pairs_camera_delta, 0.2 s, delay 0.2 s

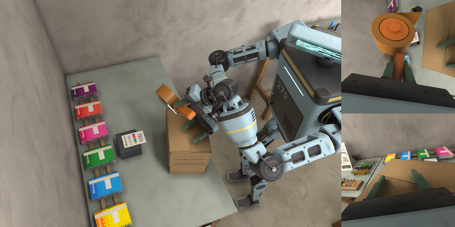R 86 95 1159, -80 59 -6, -54 -68 50, 70. L 32 -22 1001, -76 29 59, 61 63 48, 22. Base. Camera 1211, 3 -61 -79

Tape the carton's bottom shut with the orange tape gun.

R: position x=-2 y=+5 z=+7 rotation rx=+1.0 ry=+0.9 rz=-0.4 | L: position x=+13 y=-65 z=+41 rotation rx=-16.9 ry=+6.9 rz=+19.5 grip=-22 | base forward=+0 left=+0 turn_left=+0.0
